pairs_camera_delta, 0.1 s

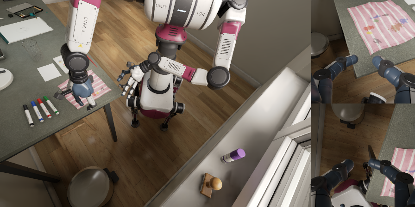R -307 8 623, -22 66 72, -86 -48 18, 24, tips 0 -25 144, 23 101 130, 0 16 145, -23 100 131. L -198 -117 811, -85 47 24, -33 -82 47, 23, tips 0 25 144, 23 -100 131, 0 -16 145, -23 -100 132. Camera 718, 15 -55 -83

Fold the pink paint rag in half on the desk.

R: position x=-27 y=-9 z=+23 rotation rx=+1.9 ry=+2.9 rz=+2.9 grip=+7 thumb thumb_x=+0 thumb_y=+0 thumb_z=+1 index index_x=+0 index_y=+2 index_z=-2 middle middle_x=+0 middle_y=+7 middle_z=+2 ring ring_x=+0 ring_y=+3 ring_z=-3 | L: position x=-19 y=-4 z=+3 rotation rx=+0.3 ry=-2.1 rz=-2.2 grip=+7 thumb thumb_x=+0 thumb_y=+0 thumb_z=+1 index index_x=+0 index_y=-3 index_z=-3 middle middle_x=+0 middle_y=-7 middle_z=+2 ring ring_x=+0 ring_y=-3 ring_z=-3
